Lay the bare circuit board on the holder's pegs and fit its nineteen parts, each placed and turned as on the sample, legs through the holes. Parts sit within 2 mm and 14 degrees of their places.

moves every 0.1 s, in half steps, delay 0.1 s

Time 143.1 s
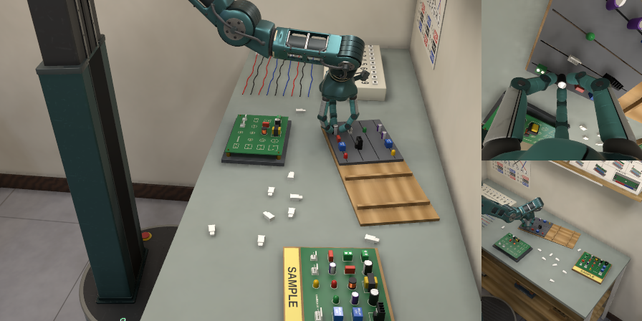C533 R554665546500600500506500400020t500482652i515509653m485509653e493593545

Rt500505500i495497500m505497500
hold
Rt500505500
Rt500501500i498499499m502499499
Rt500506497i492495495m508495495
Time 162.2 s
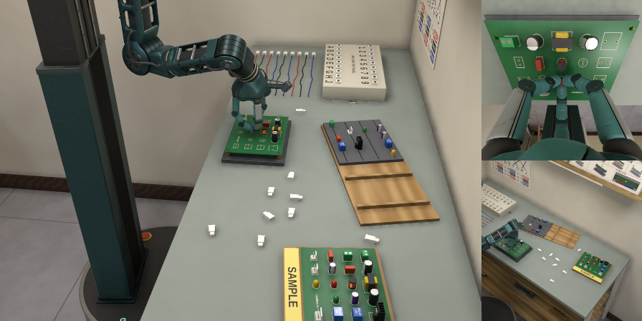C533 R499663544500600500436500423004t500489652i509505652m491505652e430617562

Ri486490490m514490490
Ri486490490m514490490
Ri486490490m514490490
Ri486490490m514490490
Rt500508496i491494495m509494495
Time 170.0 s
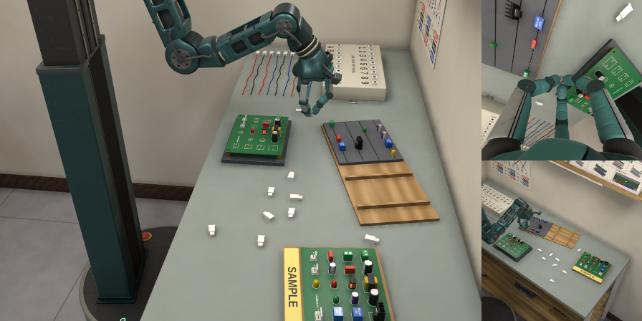C533 R533649539498600501400498503007t500489652i510506653m490506653e457614554

R389502474500508504500
R391504474500508504500
R392506475500510504500i484490490m516490490
R396510476500510504500i484490490m516489490
R406514478498508505500i484490490m516489490
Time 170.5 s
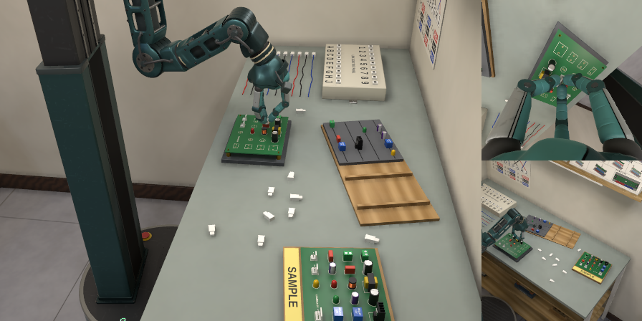C533 R505650532495600502401495511007t500489652i510506653m490506653e435617559

R418520481498508505500i484489490m516489490
R448534487i484489490m516489490
R478546495i485489490m515489490
R496546500i485489489m515489489
R500534500i485489489m515489489
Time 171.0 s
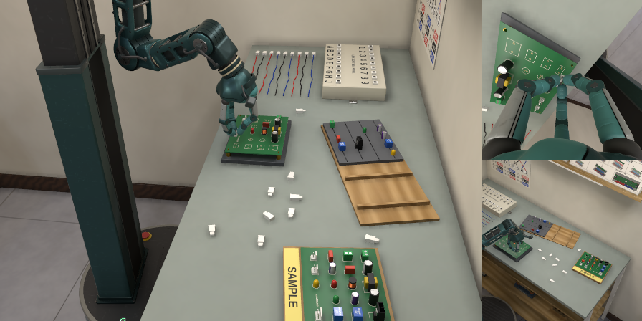C533 R488657529492600501402492517006t500489653i510506653m490506653e423616568

R502518499500500500500i485489489m515489489
R500506500i485489490m515489490
Ri485489490m515489490
Ri485489490m515489490
Ri485489490m515489490
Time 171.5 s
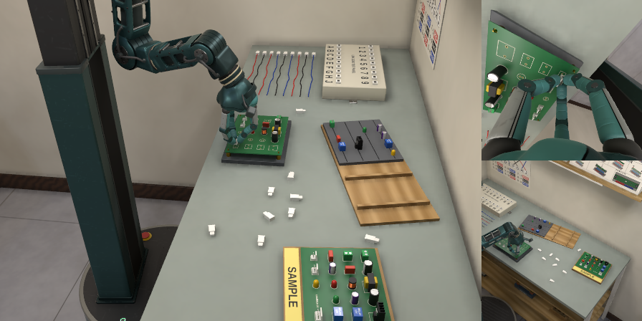C533 R488661529492600501402492517006t500489653i510506653m490506653e422616569

Ri485489490m515489490
Ri485489490m515489490
R500502500i485489490m515489490
R500504500i485489490m515489490
R500506500i485489490m515489490
R500508500i485489490m515489490
Ri485489490m515489490
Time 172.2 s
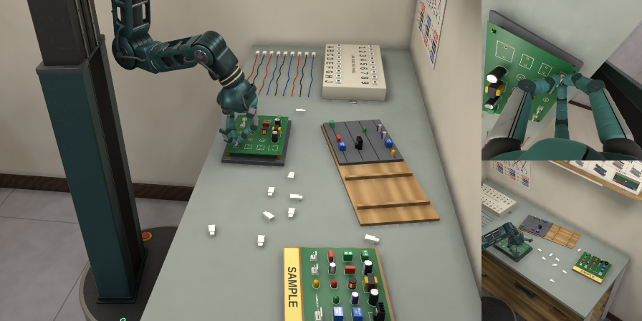C533 R488662528492600501402492517006t500489653i510506653m490506653e422616569

R500504500i485489490m515489490
R500504500i485489490m515489490
R500506500i485489490m515489490
Ri485489490m515489490
R500502500i485489490m515488490
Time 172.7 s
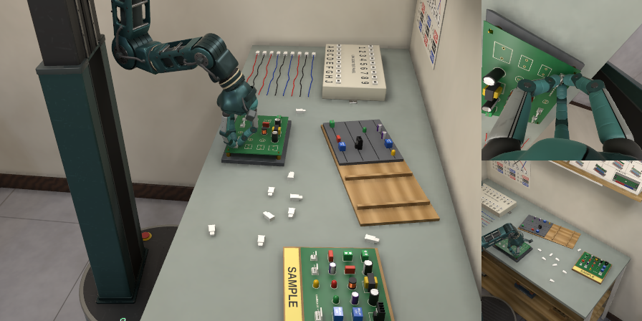C533 R488663528492600501402492517006t500489653i510506653m490506653e422616569

R500500500i485489490m515488490
Ri485488490m515488490
Ri485488490m515488490
Ri485488490m515488490
Ri486488489m515488489
Ri486488489m515488489
Rt500509496i490492494m510492494
Rt500502499i498498499m502498499
Rt500499500i501500500m499500500
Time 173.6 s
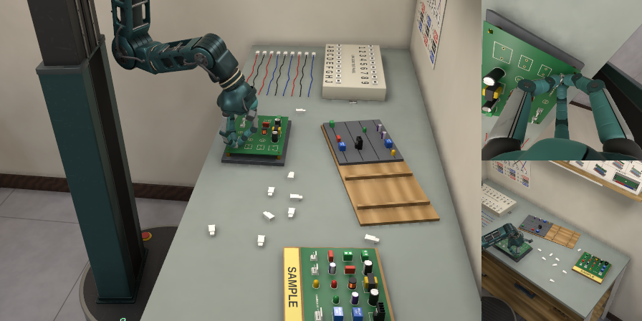C533 R488663528492600501402492517007t500489653i510506653m490506653e422616569

Rt500499500i501501500m498501500
Rt500499500i502501500m498501500
Rt500498500i502501500m498501500
Rt500496500i503502500m497502500
hold
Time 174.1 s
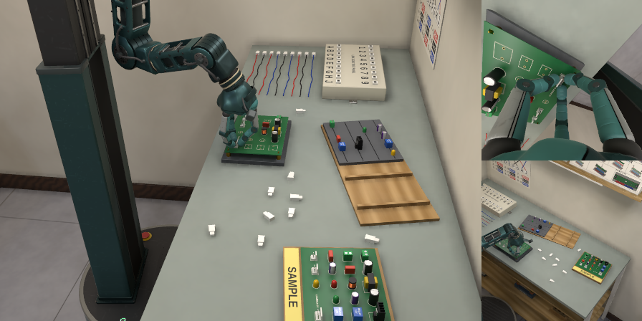C533 R488663528492600501402492517012t500486653i512507653m488507653e422616569

Rt500499500
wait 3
Rt500500499m501500499
Ri499500499
R500498500t500498500i501500500m499500500
R500494500
R500488500t500497500i502501500m497501500
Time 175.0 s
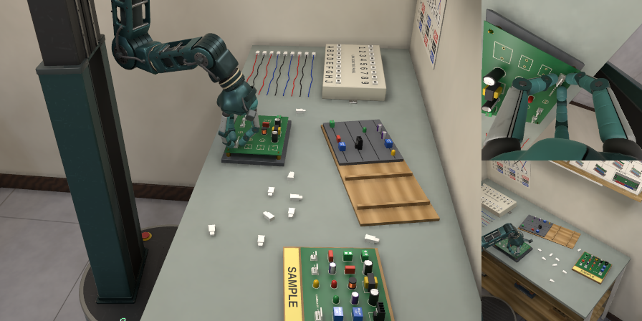C533 R488663529492600501402492517018t500483653i515508653m485508653e422616569

R500482500i502501500
R500476500t500501500i500500499m500500499
R503464501i499500500m501500500
R513458505500496500500
R543464516502486499500
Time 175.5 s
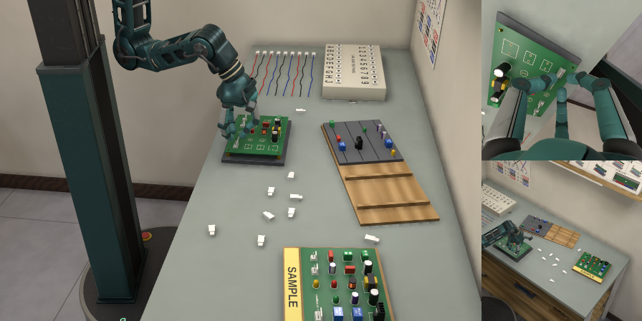C533 R488657529492600501402492517019t500483653i515509652m484509652e423616568

R573476528501476497500
R595484538503468497500
R605490541503464497500
R608494542503464497500
R608496542502464495500
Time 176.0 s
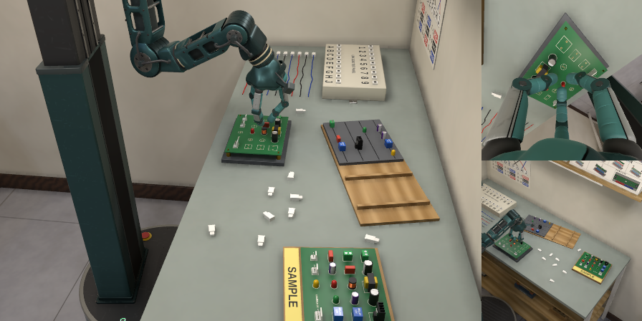C533 R509652537494600501401494492018t500483653i515509653m485509652e436617559

R608498542502462495500
R607500541502462495500
R607504541502464495500
R604506540501466493500
R595510538502468495500
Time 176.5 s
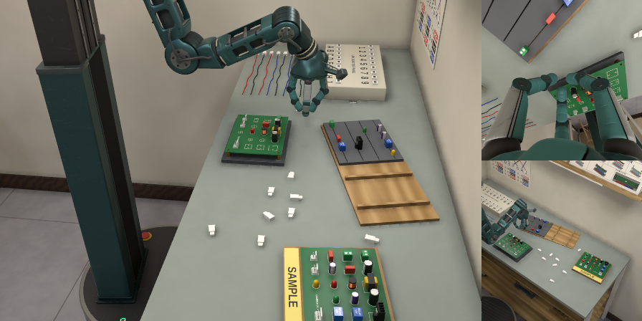C533 R537652548497600500408497460018t500483653i515509653m485509652e458614554

R581514533500472496500
R562522524500478496500
R540530515500486496500
R518532505501494497500
R504528500
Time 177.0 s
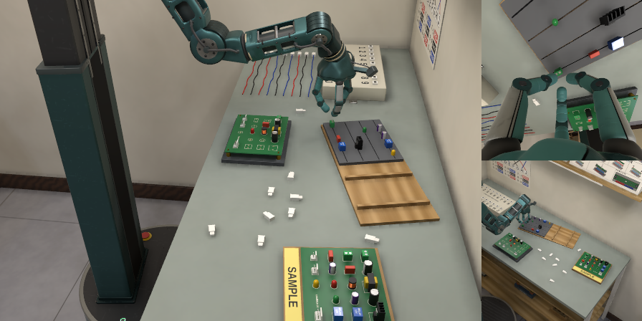C533 R554657554499600500418499443018t500483653i515509653m485509652e474607554

R499516498
hold
hold
hold
R498512501500502500500
R498524501500504500500
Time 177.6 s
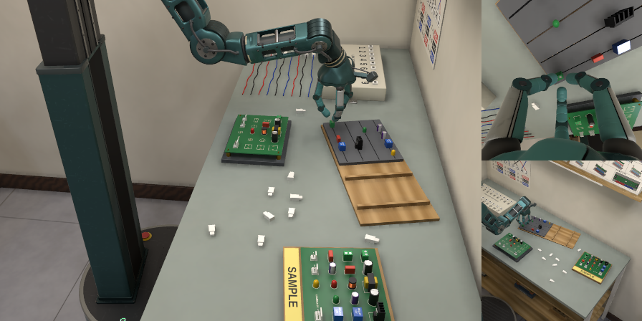C533 R554660554500600500418500443018t500483653i515509653m485509652e474607554

R498530501500504500500
R500526500
R500518500
R500512500
hold
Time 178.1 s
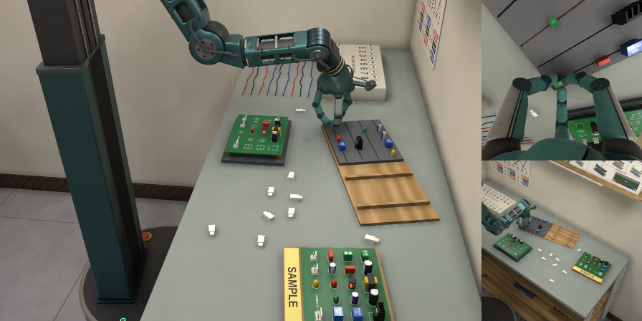C533 R554666554500600500417500444018t500483653i515509653m485509652e474608554

hold
hold
Rt500505500i496497500m504498500
hold
Rt500505500i495497500m504498500
Rt500500499i495497500m501500500
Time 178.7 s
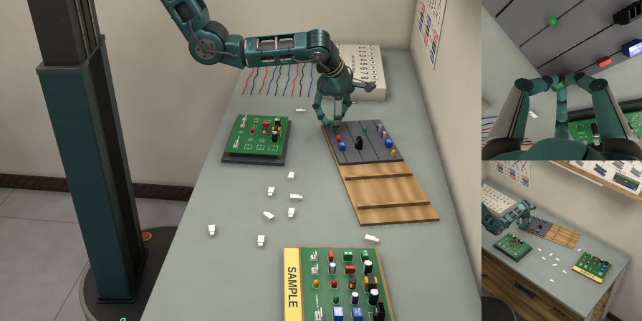C533 R554667554500600500417500444013t500486653i513507653m487508653e474608554

Ri495497500
Rt500500499i495497499
Rm502499499
Rt500504498i496498497m506496497
Rt500507497i494497496m509495495
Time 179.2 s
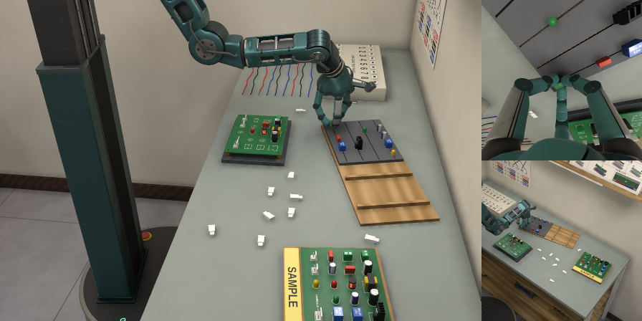C533 R554667554500600500417500444009t500485652i507504653m487508653e474608554

hold
hold
hold
R500480500t500508496i492495495m510493494
R499460498t500509496m511493494
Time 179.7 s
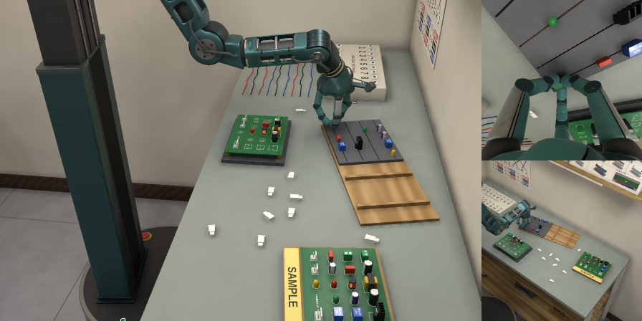C533 R554667554500600500417500444006t500487652i506504652m488507652e474608554

R499452494495494498500m511493494
R499456489488486497500i492495495m511493494
R500468485480478494500m511492494
R502482481475474494500m511492494
R501490479474472492500m511492494
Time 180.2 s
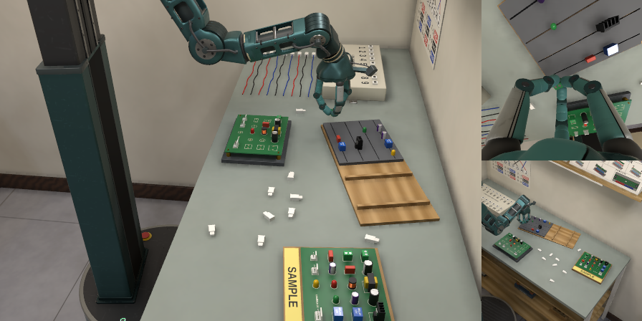C533 R554657552503600492422498437006t500487652i506503651m488507652e473608554

R503490479474472492500m511492494
R502492481475470494500m511492494
R503492483473470495500m511492494
R506490484473470495500m511492494
R507488486473470495500m511492493
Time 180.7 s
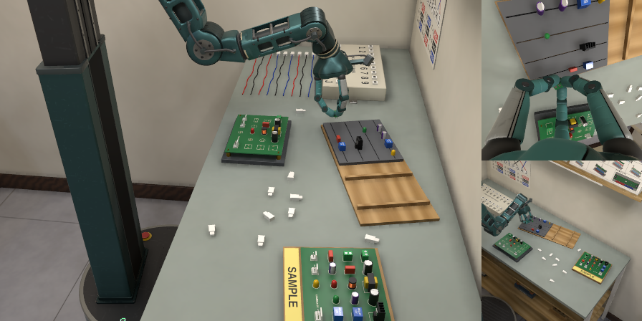C533 R555654546514595472440485421006t500487652i506503651m488507652e471609556

R507488486475470494500m511492493
R508488488475470494500m511492493
R508486490475470494500m510492493
R507486492476470496500m510492493
R506486493476470496500m510492494
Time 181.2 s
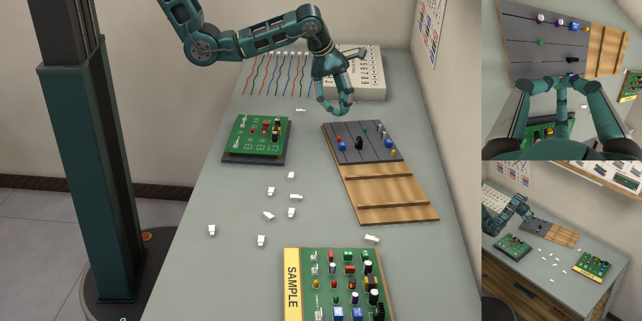C533 R557650542530584456464467413006t500487652i506503651m489507652e469610557

R508486494474470497500m510491494
R507486497475470498500m510491494
R509486500477468498500i493495496m510491494
R509486500477468498500i493495496m510491494
R507486501475468498500i493495496m510491494
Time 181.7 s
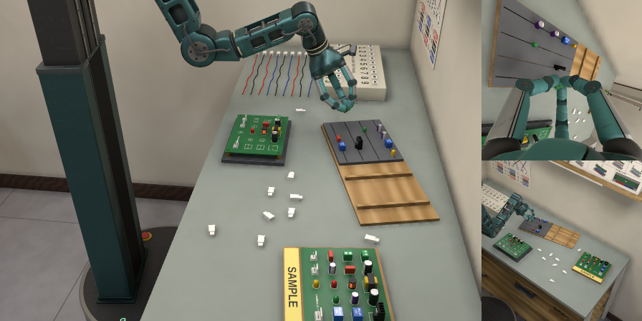C533 R559647541544574449484451414006t500487652i506503651m488507652e467611558

R506484504475470498500i493495495m510491493
R507486506477470498500i493495495m510491493
R508486507478468499500i493495495m510491493
R506486508476468500500i493495496m510491494
R505486511476468500500i493495496m510491494
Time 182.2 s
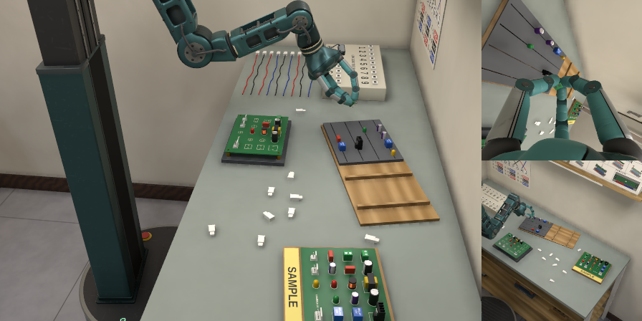C533 R562642542560562449506433426006t500487652i506503651m489507652e465612559

R503488512476468500500i493495496m510491494
R504488514478468501500i493495496m510491494
R502490514477468502500i493495496m510490494
R501490517477468502500t500509495m510490493
R499492518477468502500i494495495m510490493
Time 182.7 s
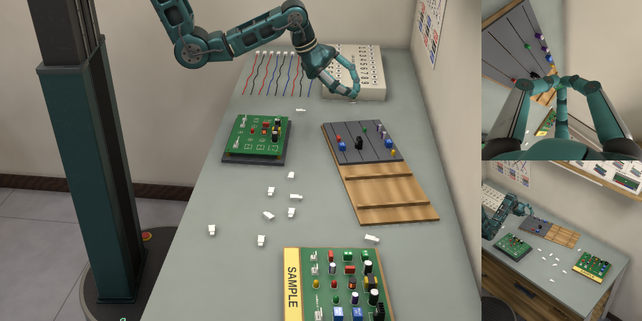C533 R563639546573553457526420446006t500487652i506503652m488507652e462613560

R499492518477468502500i494495495m510490493
R498494519478468504500i494495496m510490494
R496494520478468504500i494495496m510490493
R494496520478468504500i494495496m510490493
R494498520478468504500i494495496m510490493
